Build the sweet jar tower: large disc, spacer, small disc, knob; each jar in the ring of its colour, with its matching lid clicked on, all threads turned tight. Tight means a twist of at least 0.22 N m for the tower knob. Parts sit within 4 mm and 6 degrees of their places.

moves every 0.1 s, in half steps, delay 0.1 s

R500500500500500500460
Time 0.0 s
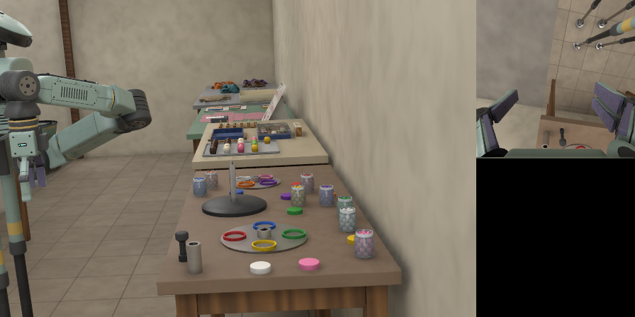C511 R380581580500600500483500598120e427545654

R511502505500496502460
R530506513498492504460
R557510525499484506460
R583514537499480506460
R597516541497476508460
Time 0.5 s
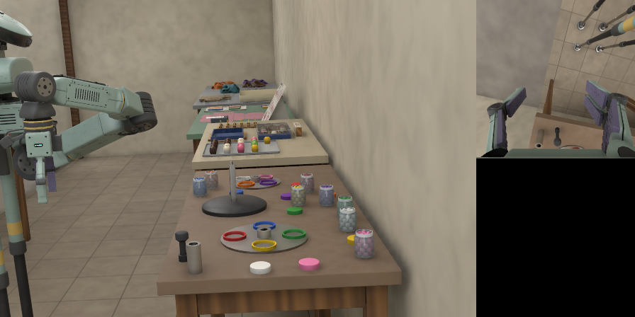C511 R388583584497600499475500597096e430547659

R602518542497476508460
R606518546497476508500e518522588
R604518546497476508500e505498592
R606518546497474508500e500498589
R604516544497474506500
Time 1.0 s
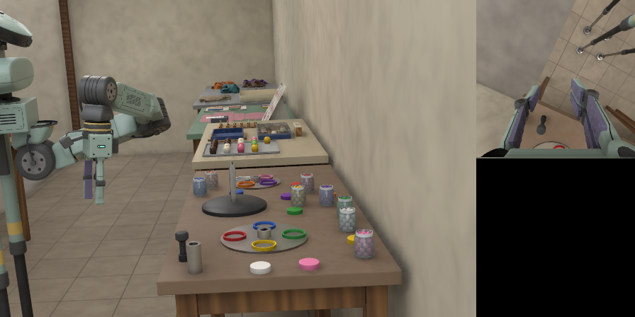C511 R415587596489599494454500589052e435553682

R604518544495476507500
R604518544495476507500
R604518544495476507500
R606518544495476507500e497522545
R604518544495476507500e496516537
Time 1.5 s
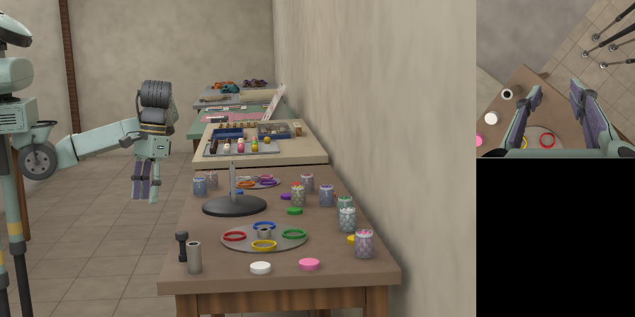C511 R443592608484598487435500576051e436560699

R604518544495476505500
R604518542493476505500
R604518544493474505500
R602518542495476505500e497512512
R602516542494476503500
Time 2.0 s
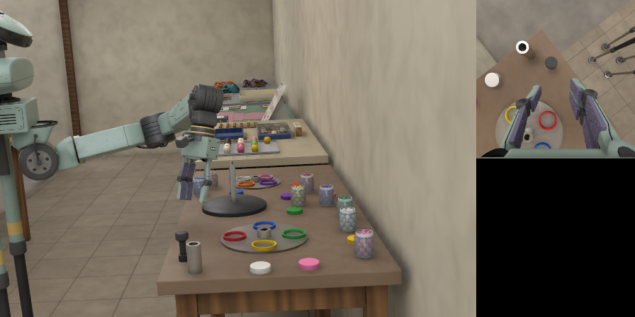C511 R471597620482596477420499560051e436566706

R604516542492476503500
R606518542492476503500
R601522540492478503500
R593524535494482501500e508502467
R572524528496488498500
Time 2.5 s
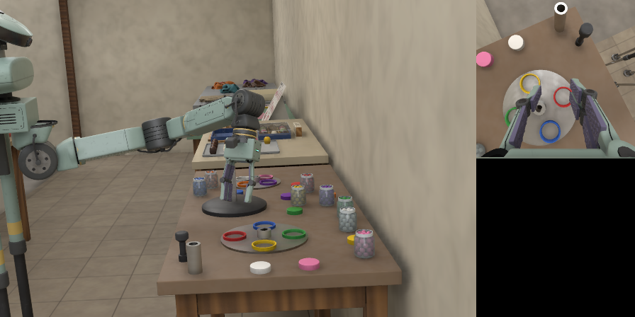C511 R498602631483593467409499542051e437570703

R538518514
R514512502
R504506500
hold
hold
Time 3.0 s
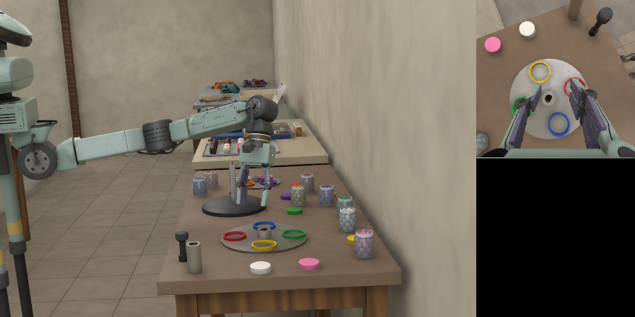C511 R505606634485593465408500539051e438570698

hold
R511512505
R521526512
R532548518
R534558518
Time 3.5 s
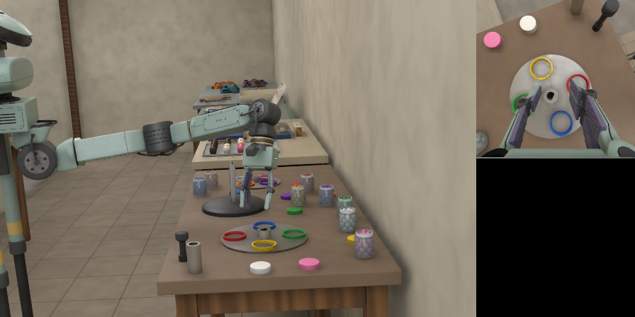C511 R508609636485593465408500539051e438571697

R524552513
R509530505502500500500
hold
hold
R500500500
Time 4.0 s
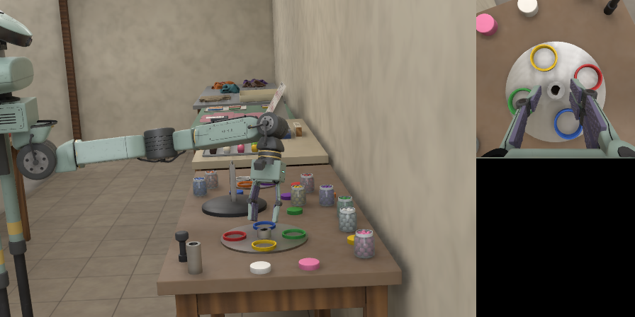C511 R512618638485593466408500539051e439575693

hold
hold
R498518500
R498536500
R500540500
R500532500
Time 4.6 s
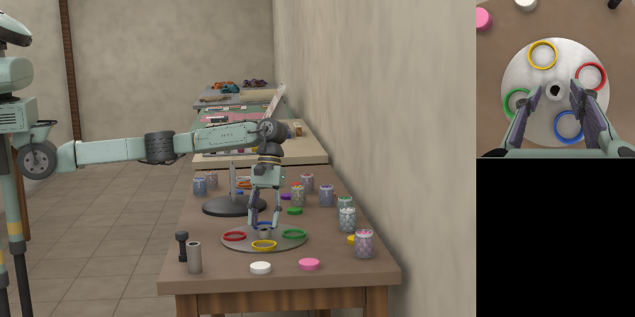C511 R512623638485593466408500539051e439578694

R500518500
hold
hold
R500500500500500500460
R500500500500500500460
R500500500500500500460
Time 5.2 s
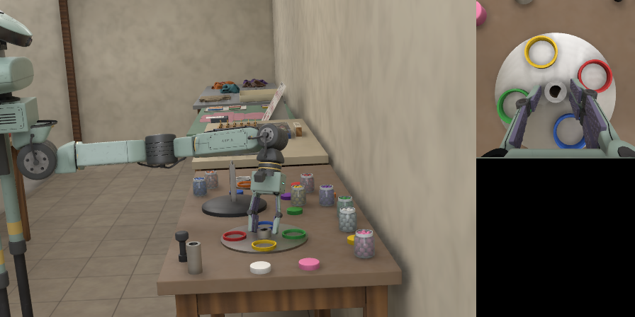C511 R512626638485593466408500539050e439580695

R500500500500500500460
R500500500500500500463
hold
R498496500
R496484502e499486508
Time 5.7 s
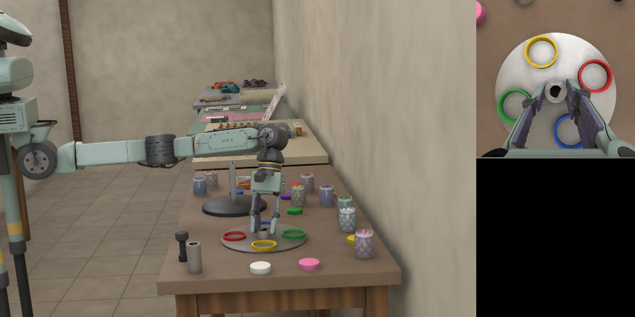C511 R512627638485593466408500539037e439580695

R495466507500502500500
R490452515500516500500
R482448522500532500500
R479450529498550500500
R478452533498564500500
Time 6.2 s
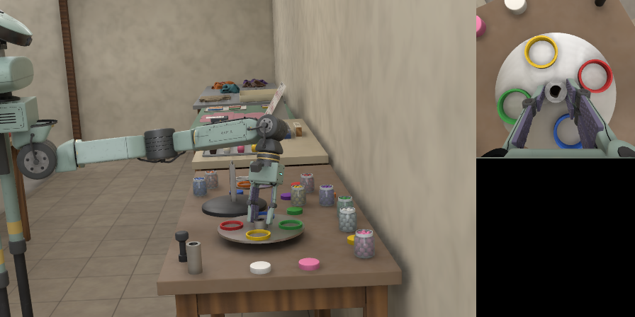C511 R510619641482593468413500549037e439576695

R474458535500570500500
R474462535502570500500
R476466537502566500500e496464462
R478466535500564500500e492454469
R478464539500562500500e492446483
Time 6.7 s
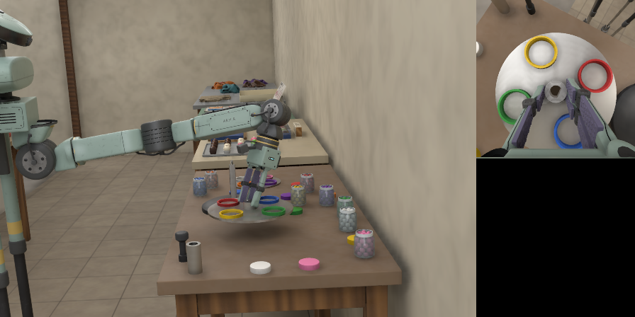C511 R504609650467593484457500590037e439567685

R479462541502566500500e487444493
R479462543502570500500e487446506
R481464543500570500500e486450518
R481462545500570502500e483452528
R481462545500570502500e482454534
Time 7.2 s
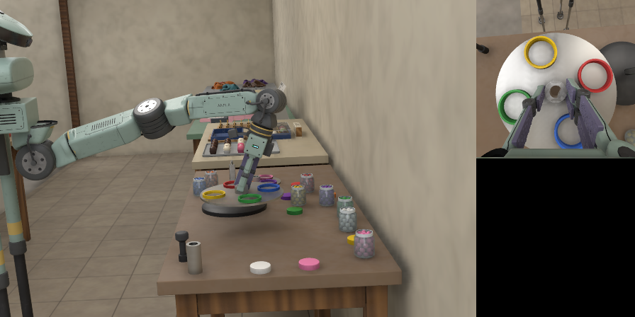C511 R498600661464593506517500599037e435553685

R483462542500570500500e479452541
R485464542500570500500e475452545
R487464542500568500500e471452546
R487464544500568500500e467452548
R487468546500568502500e464456553
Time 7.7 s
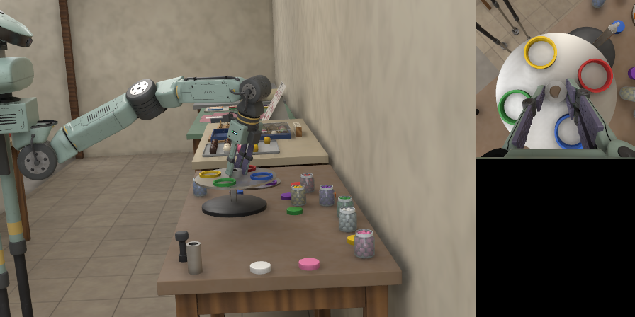C511 R494591672475593528573499568037e429540697

R487470548500568502500e467470562
R487474548500568502500e471490576
R490478550500568502500e469504582
R492480551500566502500e469510580
R492482553500568500500e464512585
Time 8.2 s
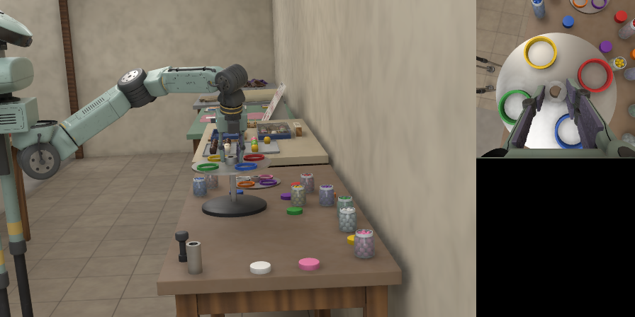C511 R491584685496593537599500511037e420534715

R494486553498570500500e462522587
R494490553500568502500
R496494555500568502500
R496494553500568500500
R498496555500568500500
